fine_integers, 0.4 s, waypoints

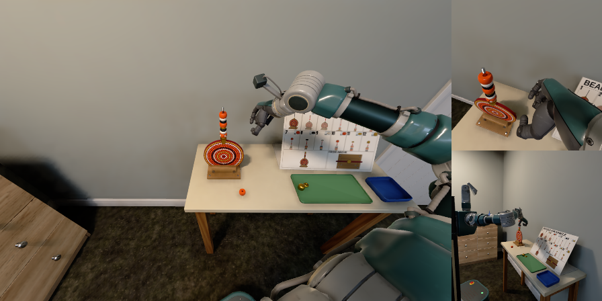R 506 -316 246, 19 37 -91, 89 -46 0, 23, tips 16 20 107, 17 73 108, 6 44 74, -10 40 66, -21 39 59. Base. Head -25 42. Camera 127 -41 555, 67 -31 -67, -42 -91 0
50640,-31631,24601,-24506,-14870,-5379,2329,1625,2009,10665,1670,7326,10761,646,4351,7398,-985,4018,6601,-2108,3910,5948,0,0,0,-4369,7324

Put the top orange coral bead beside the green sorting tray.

55172,-25058,28187,-24255,-15059,-5420,2300,1593,2048,10666,1635,7274,10753,647,4352,7409,-988,4025,6597,-2079,3902,5953,-3,6,0,-4349,7330
